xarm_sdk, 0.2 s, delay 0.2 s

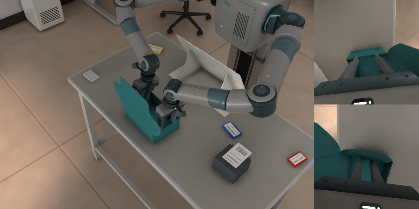R 600 -124 46, 20 -3 -98, -98 2 -20, 26. L 612 75 90, -1 -14 -99, 100 -4 0, 65. Base. Camera 1270 760 1285, -44 -50 -75, -76 65 1
right.set_servo_cartesian([600.3, -124.0, 46.0, -168.5, -1.6, -91.5])
right.set_gripper_position(170)
left.set_servo_cartesian([612.4, 75.1, 90.0, 180.0, 8.3, 87.6])
left.set_gripper_position(435)
base.move(0.0, 0.0, 0.0)

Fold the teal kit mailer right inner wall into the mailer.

right.set_servo_cartesian([607.3, -123.7, 15.8, -180.1, -2.5, -92.8])
right.set_gripper_position(130)
left.set_servo_cartesian([612.7, 76.9, 70.0, 180.1, 7.8, 87.4])
left.set_gripper_position(422)
base.move(0.0, -0.1, 0.0)
